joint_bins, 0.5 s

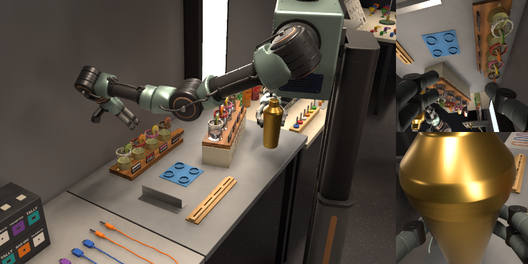R joints -50 59 87 126 -76 -50, 118 -347 152, -13 88 -45, 99 14 -2, 63, tips 0 -41 145, 12 40 147, -12 39 146. L joints 53 -9 45 31 -107 160, 602 25 300, -24 -54 -81, 84 -53 10, 52, tips 0 35 146, 12 -34 147, -12 -34 146. Torso joints 943. Base. Camera 102 1249 970, 18 -86 -48, -98 -20 0

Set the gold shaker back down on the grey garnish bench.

176 93 55 88 77 102 98 128 128 128 128 128 128 128 128 128 128 128 127 128 128 128 106 128 128 128 128 128 128 128 128 128 128 128 128 128
